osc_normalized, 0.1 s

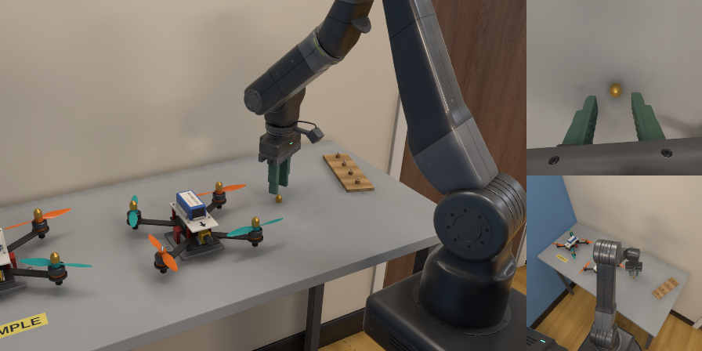R 520 70 43, 0 0 -100, -43 90 0, 36. Camera -379 734 624, 74 -51 -45, -56 -83 3

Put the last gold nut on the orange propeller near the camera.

[-0.007, 0.003, -0.039, 0.000, 0.000, 0.000, 0.35]
